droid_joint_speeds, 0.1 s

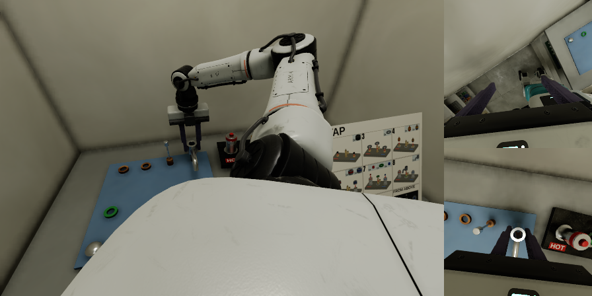R joints 37 106 -54 91 -81 71 55, 304 -644 958, 3 -7 -100, -92 -39 0, 37. L joints 165 31 -119 82 -31 115 -132, 316 198 1378, 0 0 -100, 0 -100 0, 128. Torso joints 406. Base. Head -79 37. Camera 86 -86 1390, 15 -79 -60, -98 -18 0

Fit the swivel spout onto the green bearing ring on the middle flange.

[0.09, 0.12, 0.42, -0.26, 0.26, 0.63, -0.30, 0.77, 0.00, 0.00, 0.00, 0.00, 0.00, 0.00, 0.01, 0.00, 0.000, 0.000, 0.000, 0.00, 0.00, 0.00]
